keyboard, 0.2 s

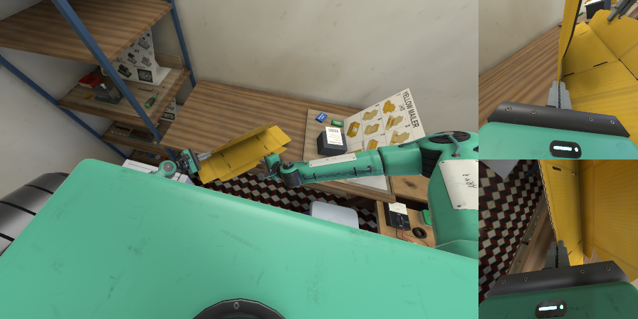R 114 683 361, -37 69 62, -33 -73 60, 2. L -158 699 410, 73 35 58, 39 48 -79, 2. Base. Head 15 61. Camera 777, 0 88 48, 100 0 0

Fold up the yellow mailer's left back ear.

R> a1 f2 k1 l1 x2 L> d1 f2 s2 i3 j2 x2
